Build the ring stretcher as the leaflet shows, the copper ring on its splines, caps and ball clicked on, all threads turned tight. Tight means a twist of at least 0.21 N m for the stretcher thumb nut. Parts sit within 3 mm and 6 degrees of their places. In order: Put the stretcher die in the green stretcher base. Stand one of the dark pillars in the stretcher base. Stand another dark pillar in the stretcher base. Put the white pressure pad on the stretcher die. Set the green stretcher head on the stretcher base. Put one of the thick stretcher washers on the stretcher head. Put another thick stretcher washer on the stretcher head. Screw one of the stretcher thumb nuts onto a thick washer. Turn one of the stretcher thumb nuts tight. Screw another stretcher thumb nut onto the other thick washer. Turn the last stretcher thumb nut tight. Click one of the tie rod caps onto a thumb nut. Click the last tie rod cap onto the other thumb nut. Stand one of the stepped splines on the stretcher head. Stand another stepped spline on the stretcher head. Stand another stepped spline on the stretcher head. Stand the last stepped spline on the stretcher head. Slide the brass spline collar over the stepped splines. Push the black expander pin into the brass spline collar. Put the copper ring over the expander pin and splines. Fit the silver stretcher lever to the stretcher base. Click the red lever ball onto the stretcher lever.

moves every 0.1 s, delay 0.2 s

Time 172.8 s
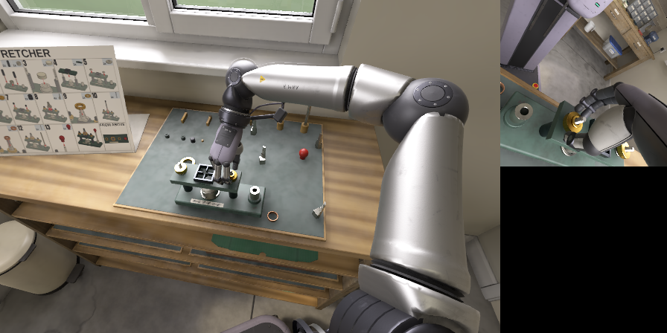C551 R488610328500600501473501404027t511519604i520559605m505560604r492535550e551555311 E480551

R499499499500425500500m500501500r500499503
R499499498500425500500e461485497
R498499498500425499500t500499500i500501500r500500502e463469487
R499498499500425499500t500498501m500501501r500500502e466454477
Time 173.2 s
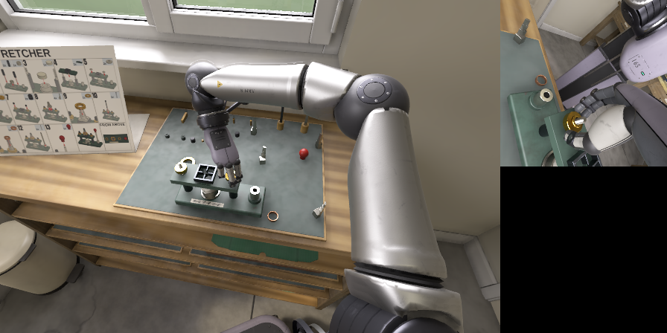C551 R488610328499600500543501410028t512520604i520559605m505560604r492534552e540555313 E480551

R500498499500425499500e476453474
R501498499500425499500i500501500
R501499499500425499500t501500500r500500501
R501499499500424499500t501500500
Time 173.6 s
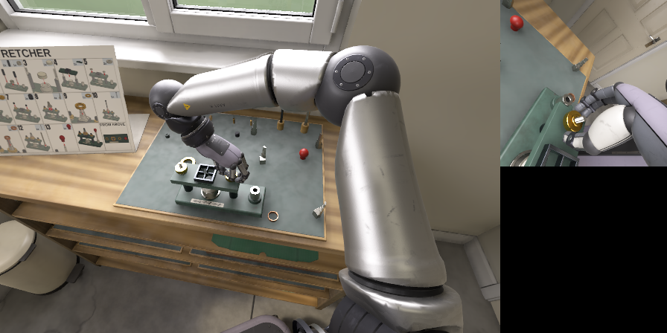C551 R488610328499600501595501470031t512518604i520560605m505561605r492534555e530544308 E480551

R500499499500424499500
R499499499500425499500
R499499499500425500500
R499499499500425500500
